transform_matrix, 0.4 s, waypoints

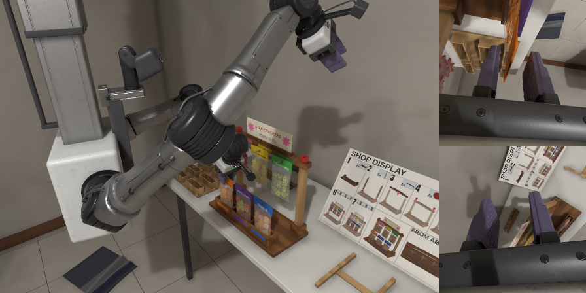R 611 -330 659, 71 0 -71, -49 -72 -49, 38. L 449 21 174, -9 34 -94, -96 -29 -2, 30. Camera 120 -941 801, 27 86 -44, 94 -32 -4
right matrix: 0.513 -0.490 0.705 0.611 -0.690 -0.724 -0.001 -0.330 0.511 -0.486 -0.709 0.659; gripper: 0.038
left matrix: 0.281 -0.956 -0.087 0.449 -0.892 -0.293 0.343 0.021 -0.353 -0.018 -0.935 0.174; gripper: 0.030

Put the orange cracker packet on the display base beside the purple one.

right matrix: 0.512 -0.490 0.705 0.611 -0.690 -0.724 -0.001 -0.330 0.511 -0.486 -0.709 0.660
left matrix: 0.286 -0.956 -0.071 0.411 -0.931 -0.294 0.216 -0.012 -0.228 0.004 -0.974 0.217
